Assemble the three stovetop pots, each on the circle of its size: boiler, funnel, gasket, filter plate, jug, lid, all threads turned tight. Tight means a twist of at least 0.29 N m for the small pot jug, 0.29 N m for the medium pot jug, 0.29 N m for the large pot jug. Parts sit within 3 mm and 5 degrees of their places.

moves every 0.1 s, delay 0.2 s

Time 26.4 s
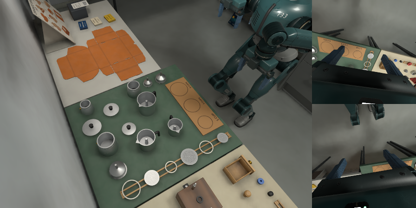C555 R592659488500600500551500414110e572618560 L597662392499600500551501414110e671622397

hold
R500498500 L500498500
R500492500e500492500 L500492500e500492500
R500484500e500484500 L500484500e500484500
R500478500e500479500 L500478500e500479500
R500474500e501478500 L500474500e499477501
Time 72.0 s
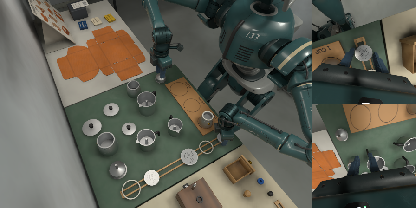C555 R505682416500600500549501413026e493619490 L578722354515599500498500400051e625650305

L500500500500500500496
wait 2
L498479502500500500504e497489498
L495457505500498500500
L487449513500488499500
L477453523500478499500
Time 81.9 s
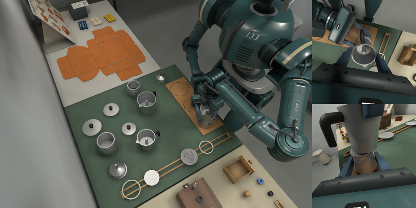C555 R562715373513526404401500486060e552706501 L558692374513599507549500413067e596643310

L502503501499500501500
L503502502498500503500
L504502502497500505500
L504502502496500507500
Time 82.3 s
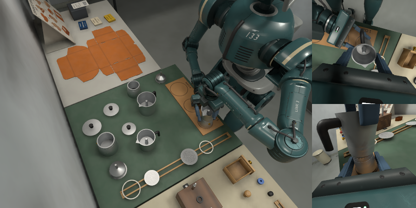C555 R562715373513526404401500486060e552706501 L559693374513599507548500412067e596643310

L504503502496500507500
L504503502496500507500e501497499
L502503501498500505500
hold
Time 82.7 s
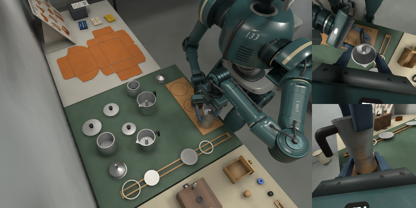C555 R562715373513526404401500486060e552706501 L561694375505600502548500412067e597643310

hold
L499502500
L499504500500504500500
L499504500500522500500
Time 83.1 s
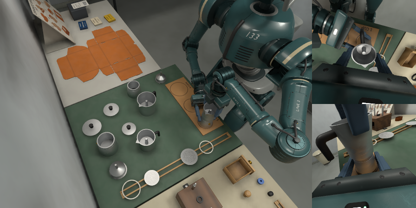C555 R562715373513526404401500486060e552706501 L561694376500600500548500412067e597643309

L500502500500540500500
L500502500500549500500
L500502500500552500500
L500502500500553500500e499495500
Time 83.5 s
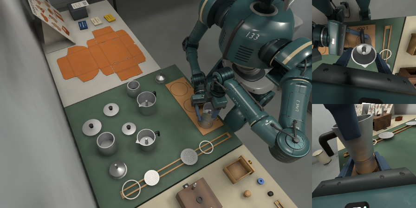C555 R562715373513526404401500487060e553706502 L561695376500600500501500400067e597642309

L500502501500552500500
L500502501500552500500
L500502501500553500500
L501502500500552500500
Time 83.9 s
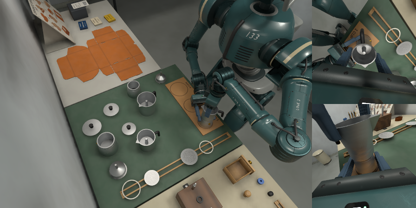C555 R562715373513525404401500487060e553706502 L561695376500600499430499428067e596640309

L501502501500552500500
L501502501500552500500e499494500
L501502501500552499500
L501502501501552499500
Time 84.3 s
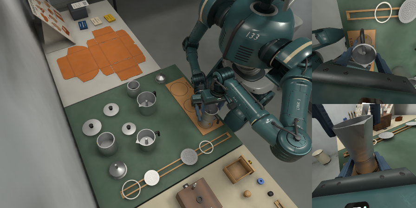C555 R562715373513525404401499487060e553706502 L561695376499600499400499497067e596639309

L501502501501552500500
L501502500501552500500
L501502501500552500500
L501502501500552500500
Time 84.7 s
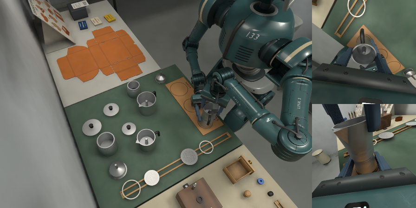C555 R562715373513526404401499486060e553706502 L561695375500600500426500567067e596638309

L502502501501553500500e502495498
L502502500501552500500
L502502500501552500500
L501502500501553500500
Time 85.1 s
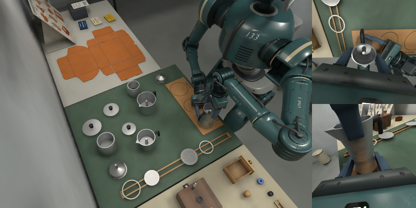C555 R562715373513525404401499486060e553706501 L561695375499600500494500600067e596636309

L501502500500549499500
L502502500500531499500
L502502500
hold
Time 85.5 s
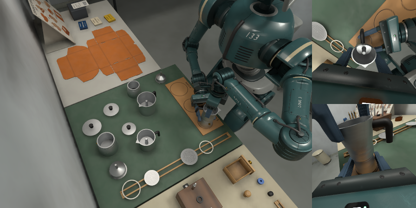C555 R562715373513525404401500487060e553706501 L561695376499600500555500584067e596635309

hold
L502502500501500499515
hold
hold
L502502500500501499500
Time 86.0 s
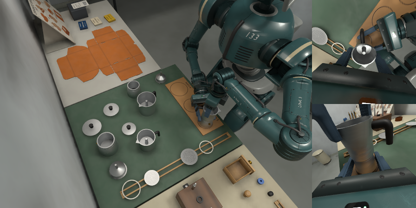C555 R562715373513525404401500486060e553706501 L561695375499600500556500583067e597636309

hold
hold
hold
L499500500
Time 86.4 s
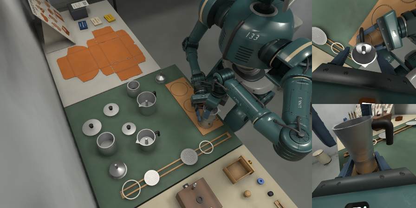C555 R562715373513526404401500486060e552706501 L562696375500600500557500582082e597636309

L499493500
L500482500
L500480500500488500500e501486499
L500489500500468500500e501490499
L500498500500454499500
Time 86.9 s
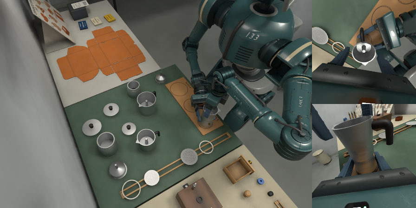C555 R562715373513526404401500486060e552706501 L561691375500600500555500584082e597632309

L500501501500450499500
L500500501500450500500
L500500500500449500500
L500500500500450500500e500498501
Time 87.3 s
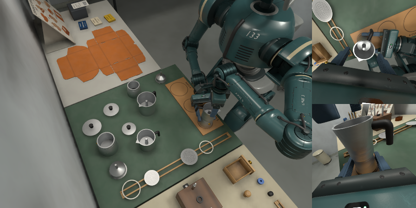C555 R562715373513526404401500486060e552705502 L561690376500600500501500600082e597632309

L500500500500449500500
L500500500500450499500
L500500500500449499500
L499500500500449499500
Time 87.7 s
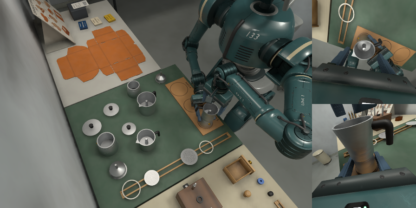C555 R562715373513526404401500486060e552705501 L562689376499600500425499566082e597632309

L500500500499449500500e498498501
L500500500499450500500
L500500500500450500500
L500500500501449500500
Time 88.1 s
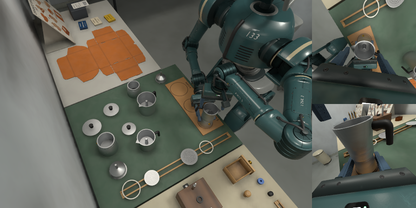C555 R562715373513526404401500486060e552706501 L561690376500600499400500495082e596632309

L500500500500448500500e501499499
L500500500500450499500
L499500500500449499500
L500501500500449500500
